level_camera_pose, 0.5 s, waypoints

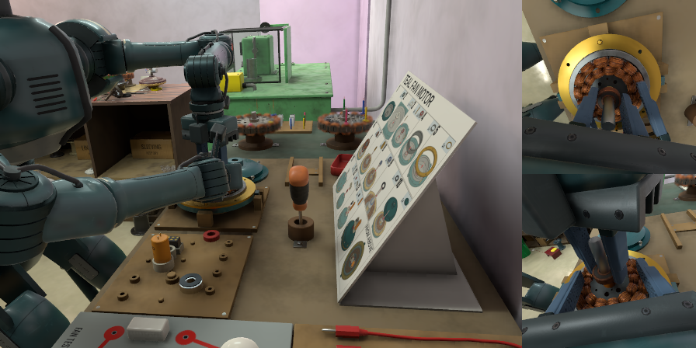R -112 320 819, -7 34 94, 100 -1 7, 78. L -115 312 825, 0 100 0, 86 0 -52, 34. Base. Camera 386, -2 36 93, 100 5 0
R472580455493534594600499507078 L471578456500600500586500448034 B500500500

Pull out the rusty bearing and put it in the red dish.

R472584454493538592600500507078 L471574456501600500587499550000
